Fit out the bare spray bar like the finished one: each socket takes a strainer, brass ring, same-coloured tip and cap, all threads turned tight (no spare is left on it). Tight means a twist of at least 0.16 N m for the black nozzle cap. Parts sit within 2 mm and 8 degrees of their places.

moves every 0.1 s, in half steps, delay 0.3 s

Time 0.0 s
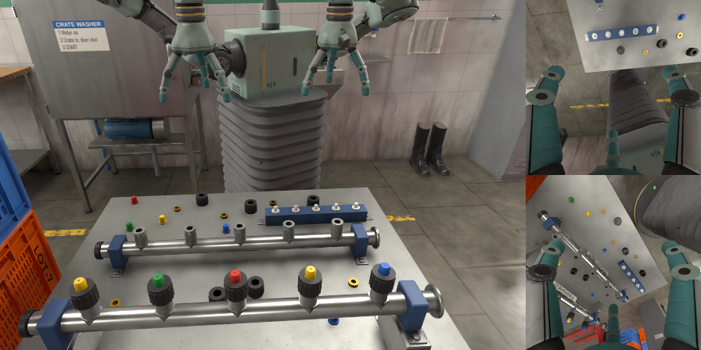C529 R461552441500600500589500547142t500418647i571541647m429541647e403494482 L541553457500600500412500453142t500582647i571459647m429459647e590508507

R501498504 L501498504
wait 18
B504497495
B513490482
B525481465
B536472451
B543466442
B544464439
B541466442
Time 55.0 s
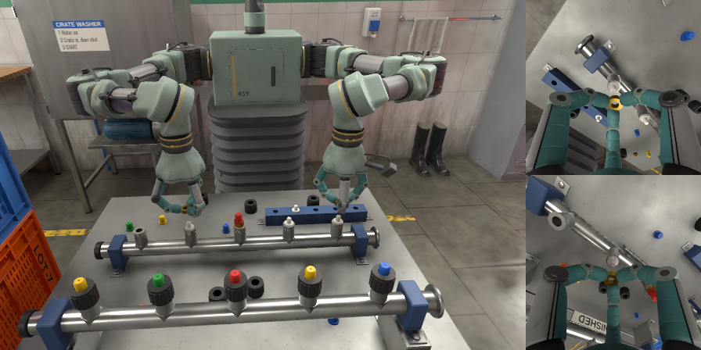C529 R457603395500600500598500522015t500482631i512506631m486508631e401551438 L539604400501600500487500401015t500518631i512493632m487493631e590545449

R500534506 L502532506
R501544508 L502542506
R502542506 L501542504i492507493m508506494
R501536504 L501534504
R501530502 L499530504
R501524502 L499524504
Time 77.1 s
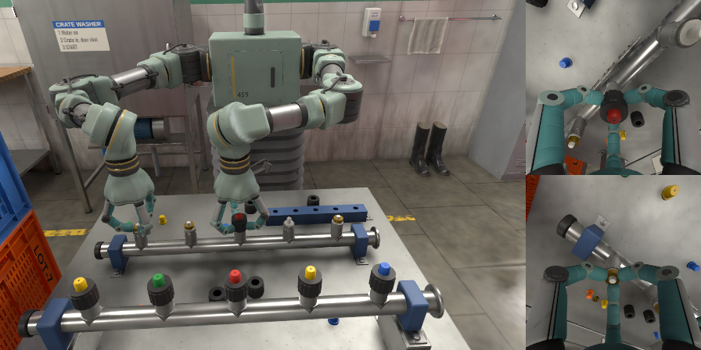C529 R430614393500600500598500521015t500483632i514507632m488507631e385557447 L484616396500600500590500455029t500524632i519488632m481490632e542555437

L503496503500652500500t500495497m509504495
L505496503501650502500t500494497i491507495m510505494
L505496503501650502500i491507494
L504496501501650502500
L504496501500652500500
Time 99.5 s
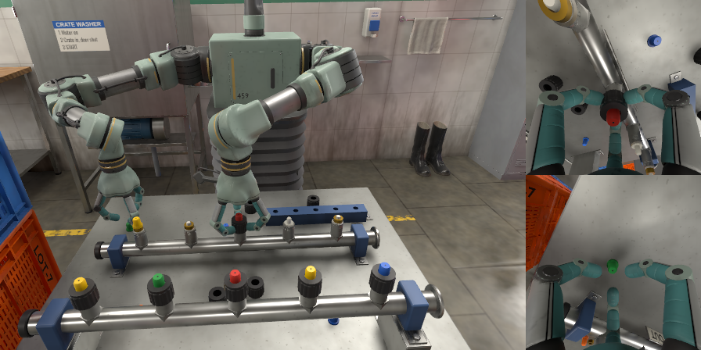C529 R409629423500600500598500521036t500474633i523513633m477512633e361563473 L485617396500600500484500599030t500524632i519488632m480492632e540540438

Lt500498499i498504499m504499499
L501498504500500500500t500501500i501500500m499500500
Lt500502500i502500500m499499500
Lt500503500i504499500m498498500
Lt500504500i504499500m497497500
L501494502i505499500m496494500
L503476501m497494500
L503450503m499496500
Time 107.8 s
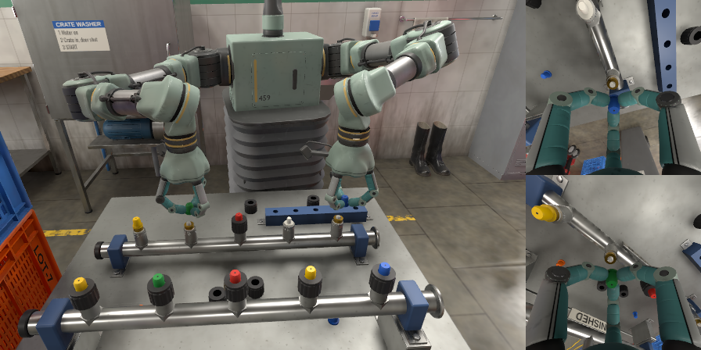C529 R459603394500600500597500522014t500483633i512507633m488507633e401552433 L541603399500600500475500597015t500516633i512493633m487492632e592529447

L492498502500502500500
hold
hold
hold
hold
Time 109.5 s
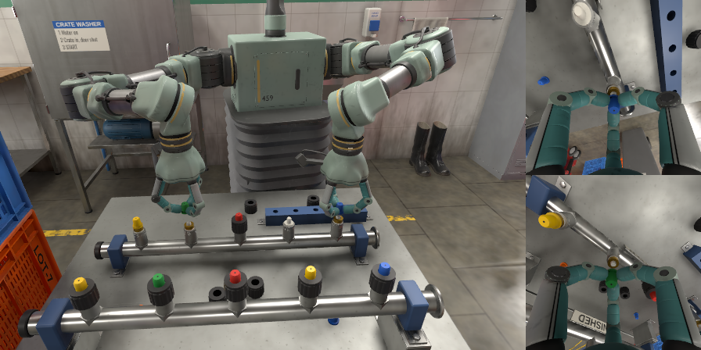C529 R457603394500600500598500522014t500483633i512507633m488507633e399552434 L539608400500600500476500597015t500516633i512493633m487492632e591532446

hold
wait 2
R502514506
R504528507
R504530507
hold
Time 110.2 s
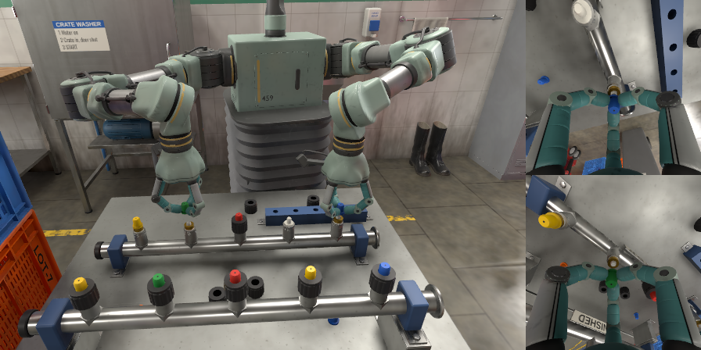C529 R457603394500600500598500522014t500483633i512507633m488507633e399552434 L540608399500600500476500597015t500516633i512493633m487492632e591532446

hold
hold
hold
hold
hold
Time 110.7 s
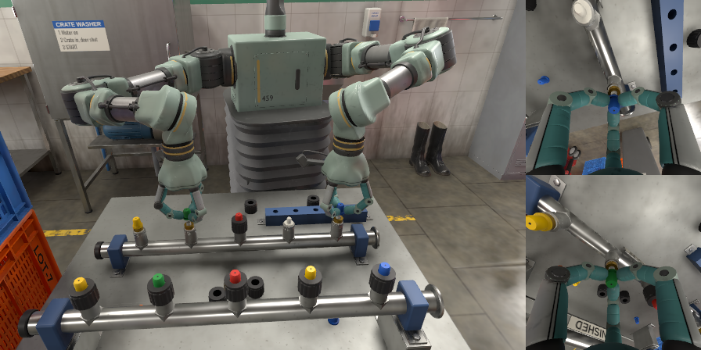C529 R457607395500600500598500522014t500483633i512507633m488507633e399554434 L540608399500600500476500597015t500516633i512493633m487492632e591532446

hold
R503496501
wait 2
R503506503 L499508504
R501516504 L499518504
R501522504 L499522504
R501520502 L499520504
R501514502 L501512504
L501506504
R501500504
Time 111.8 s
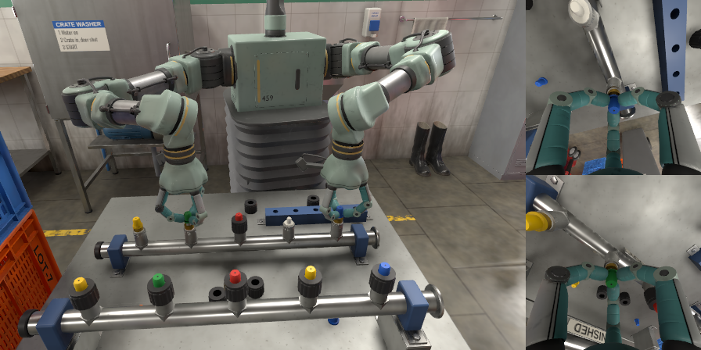C529 R458611395500600500598500522014t500483633i512507633m488507633e399556434 L539611400500600500476500597015t500516633i512493633m487492632e591534445

hold
Rm511492491 Lt500495498i491504494
hold
Rt500506496i491495493m508494493 Lt500496498i493503495m506503496
Rt500502499i497498498m503498498 Lt500499499i498501499m502501499
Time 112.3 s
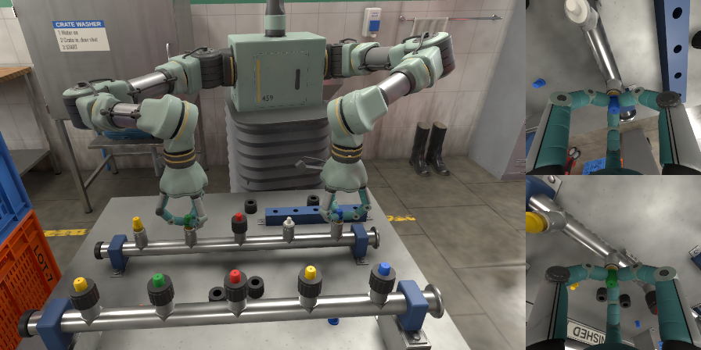C529 R458611395500600500598500522014t500483633i512507633m488507633e399557434 L539612400500600500476500597015t500516633i512493633m487492632e591534445

Rt500499500i501500500m500501500 Lt500501500i501500500m499500500
Rt500498500i502501500m498502500 Lt500503500i502499500m498499500
Rt500496500i504502500m497502500 Lt500504500i503498500m497498500
Rt500495500i506504500m494504500 Lt500505500i505497500m496497500
R501492502t500488500i512508500m488507500 L501494504t500512500i512493500m489493500
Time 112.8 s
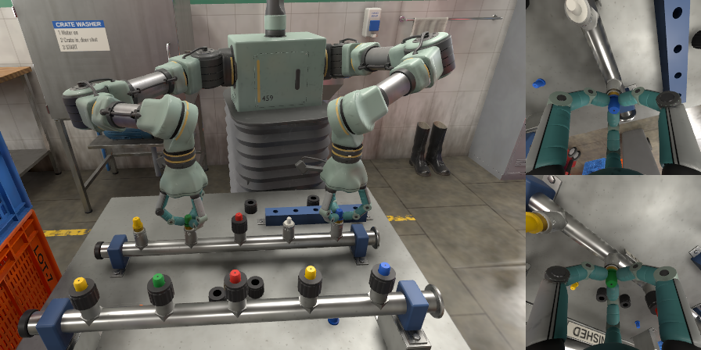C529 R458611395500600500598500522016t500481633i513507633m487507633e399557434 L540612400500600500476500597017t500518633i513492633m486492632e591534445

R501476502t500488500i513508500m487508500 L501476504t500513501i513492501m488493501
R503452501 L501452504
R510420491 L502416506t500504500
R519406473500498500500t500499500i502501500 L500388513500496500500i502499500
R539440437500484500500 L497366537500476500500
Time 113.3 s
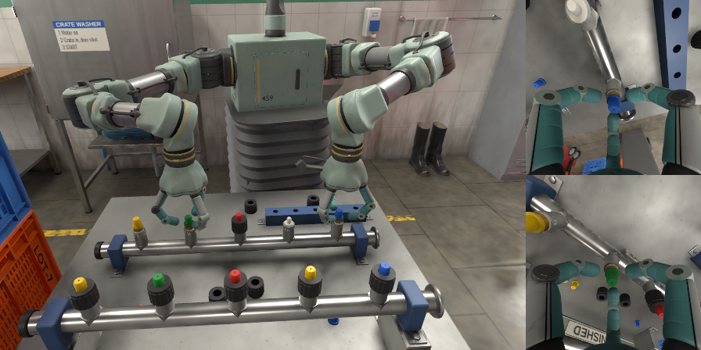C529 R458608395500600500598500522047t500468633i527516633m473516633e399555434 L539608400500600500476500597047t500532634i527484633m473485633e591533445

R558494404500468500500 L493368565500450500500
R564548391500452500500 L490418593500424500500
R563582394498442501500 L488480613500406500500
R554598407498436501500 L488538621502394499500e547532508
R547604422498432501500 L488574619501388502500
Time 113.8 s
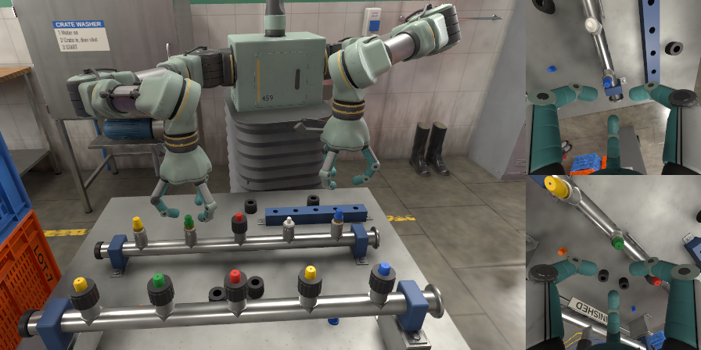C529 R466603380500600501593499538049t500467633i528516633m472516633e411549427 L538587409500600499452501588049t500532633i528484633m472484633e594518451

R540600435497432499500 L488596615501386502500
R530588450497438499500 L488610609501382502500
R523574466497446499500 L487618605500380500500
R512550479496462501500 L488622600500374500500
L488622594500370500500
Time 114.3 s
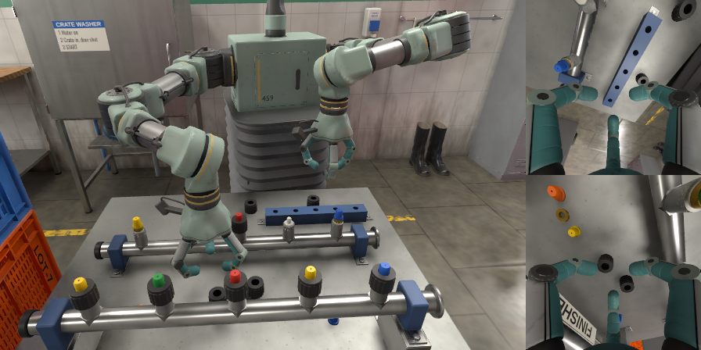C529 R474620367500600501571499571049t500467633i528516633m472516633e427558420 L536601429500600499408500539049t500532633i528484633m472484633e601528451

R503510497 L492608580501378502500
L493588563501392502500
L495556544501424502500
L497530524500456500500
hold
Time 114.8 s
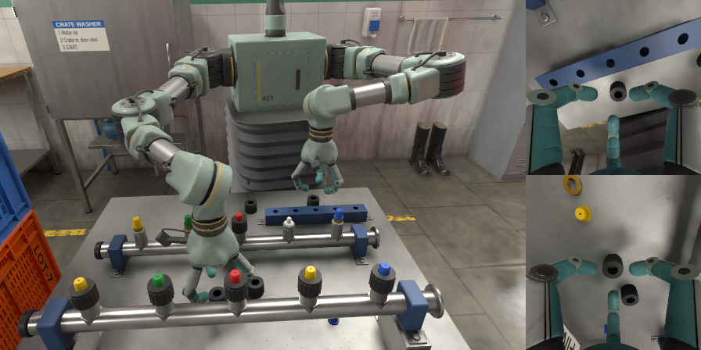C529 R475627364500600500558500581049t500467633i528516633m472516633e431561419 L534623446500600500408500461049t500532633i528484633m472484633e602549448

hold
hold
hold
R499522504t500503499i498499499m502499499 L501524502t500498499i498501499m502501499
R499546504t500505499i496498499m504497499 L501548502t500495499i496502499m504502499
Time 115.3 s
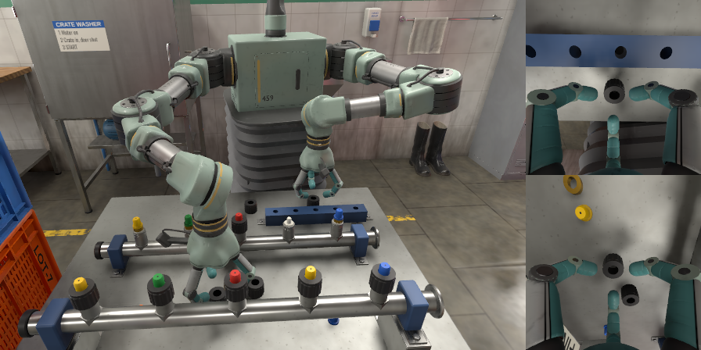C529 R475627363500600500558500581049t500467633i528516633m472516633e431561419 L533627448500600500417500444049t500532633i528484633m472484633e601554448

R499556504 L501556502
R501546502i496498500m504497500 L501546502t500497500i496503500m504503500
R499526503500500500500i496498500m504498500 L501526502t500497500i496503500m504503500
Rt500506500i496498500m504498500 Lt500494500i496503500m504503500
Ri496498500m504498500 Lt500495500i496502500m504502500
R501496504500496500500t500504500i496498500m504498500 L501496502i496502500m504502500
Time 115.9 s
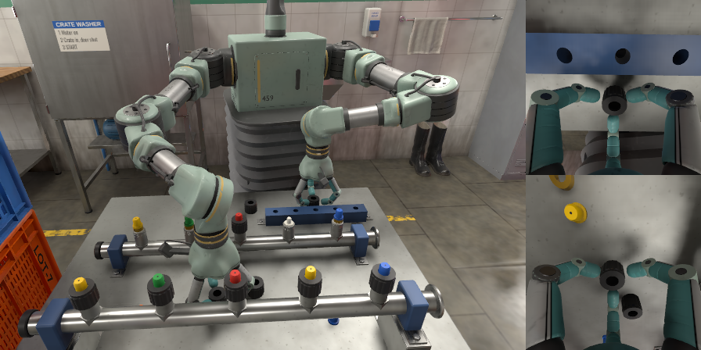C529 R475636364500600500558500581039t500472632i523514632m477513633e432566419 L533636448500600500417500444038t500527632i523487633m477487633e601560448

R501480504500474500500t500498500i499499500m500501500 L501480502t500502500i499500499m501500499
R499458504500444500500t500501499i497498498m504498498 L502460499t500499498i495503497m505503497
R494426514500408500500t500505497i493495495m508495495 L503428491t500495496i491505494m509505494
R484402530500382500500 L503404478500496500500t500493496i489506493m511506493
R471384553500364500500 L506384452500476500500i490505494m510505494
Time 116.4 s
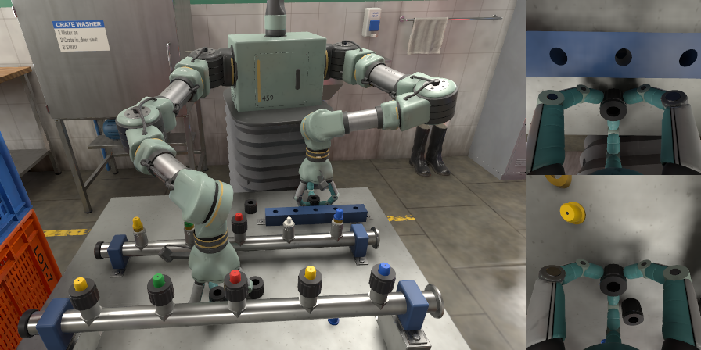C529 R475635364500600500553500585033t500475633i521512633m479512633e432565419 L533635448500600500417500444032t500524633i520488633m480488633e601559448

R457378577500356500500t500505497i493496496m508496496 L509378428500448500500i491505495m509505495
R446380595502352499500t500506497i492496496m509495495 L513382401500414500500
R440388607502352499500i491495496 L515394382500388500500e496460501
R438402610502352499500t500506497 L517410369500372500500
R442416607502354499500 L518424360498366501500
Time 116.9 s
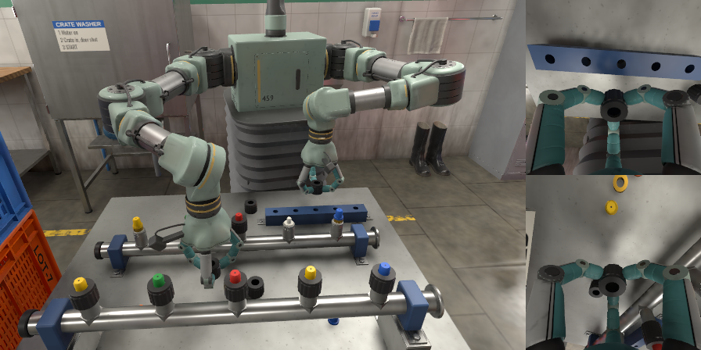C529 R470616371500600499475501597029t500476632i520511631m481511632e419549423 L534616440500600500427500432029t500523631i519490631m481489631e603545449

R449434592503368501500 L519438362498364501500
R460450573501390502500 L519450370498366501500
R477470547501426502500 L516464392500378500500
R490482526 L514476414500398500500
L510486446498432501500
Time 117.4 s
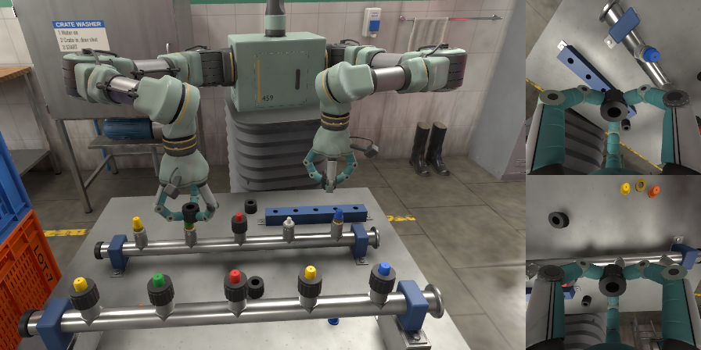C529 R459599391500600500407500536029t500477632i519511632m481511632e401537434 L537601414500600500503500400029t500523631i519490631m481490631e598541447

L506492473
R501496504 L504496492497486499500
hold
hold
hold
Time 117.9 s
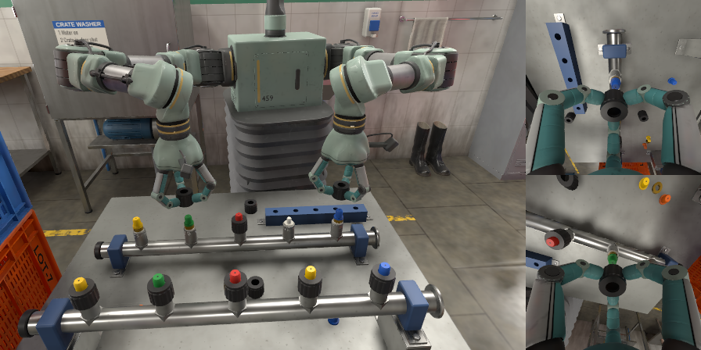C529 R457597395500600500401500512029t500477632i519511632m481511632e399535436 L539597400500600500555501416029t500523631i519490631m481490631e594541445

R503522501 L501522502
R503546501 L501546502
R501564504 L501564504
R501564504 L501564504
R501558504 L501558504
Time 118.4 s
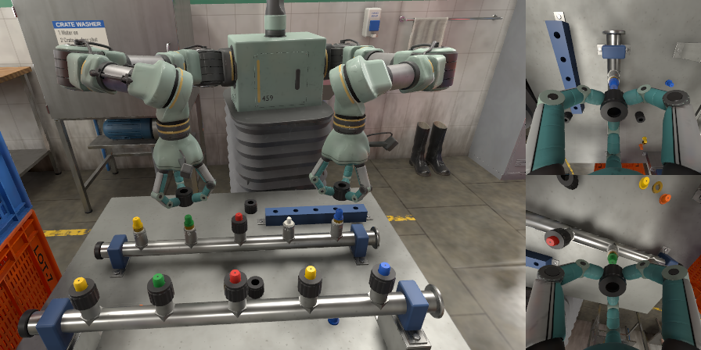C529 R457599395500600500401500512029t500477632i519511632m481511632e399537436 L539599400500600500556500417029t500523631i519490631m481490631e594542445

R501550504499500498500i492494495m508494495 L501550504
R501542504 L501542504i492506495m508506495
R501534504 L501534504
R501524502 L501526502
R501516502500504500500 L501518502500504500500
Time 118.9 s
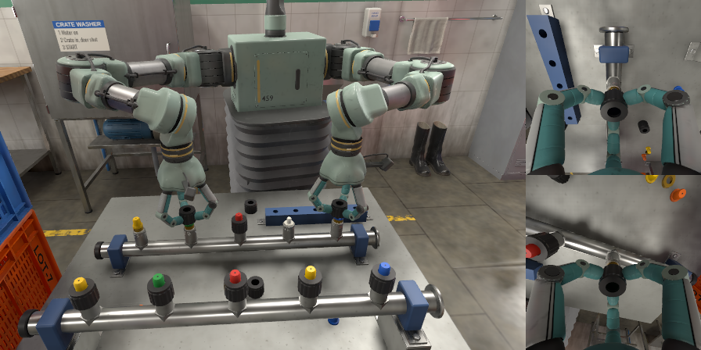C529 R457610395500600500401500512029t500476632i519511632m480510632e399543435 L539610400500600500555500417029t500523631i519490631m481490631e594550445

R501508502500528500500 L503510501500528500500
R501506502500558500500 L503502503500558500500
R501506502501596502500 L503502503500596500500
R501506504503624501500 L503502501500624500500
R501504504503644501500 L503502503500642500500
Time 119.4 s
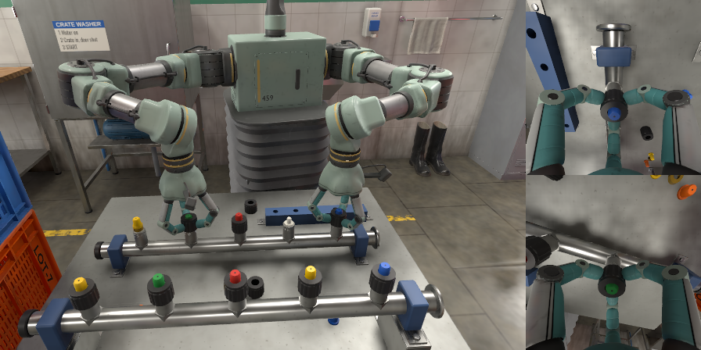C529 R457614395501600500403501522029t500476631i519510631m480510632e399545435 L539615400500600500546500411029t500524631i519490631m480490631e594551444

R503500503500652500500 L503500503500652500500e498482501
R503500503500656500500 L503500501500654500500
R503500503500656500500 L503500501500656500500
R503500503500658500500 L503500501502656499500
R503500501500658500500 L503500501500658500500
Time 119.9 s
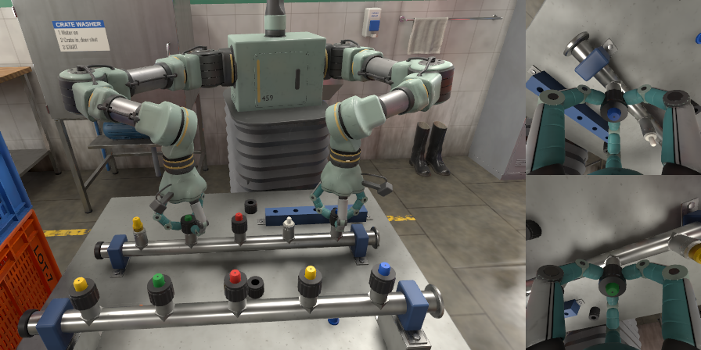C529 R457615395500600500457500590029t500476631i520510631m481510631e399550435 L539615400500600499460500408029t500524631i519490631m481490631e594547445

R503500501500658500500 L503500501500658500500
R503500501502658499500 L503500501500658500500
R503500501502658499500 L503500501500656500500
R503500501502658499500 L501500502500656500500
R501500502501658502500 L501500502500656500500
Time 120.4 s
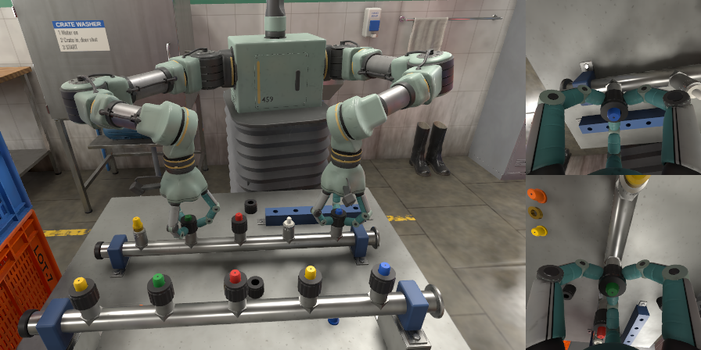C529 R457615395500600499547501588029t500476631i519510631m481510631e399555435 L540615400500600500402500478029t500524631i519490631m481490631e593542445

R501500502501656502500 L501500502500656500500
R501500502500656500500 L501500502500656500500
R501500502500654500500 L501500502500652500500
R501500502500640500500 L501500502499638498500
R501500502502618499500 L501500502499616498500
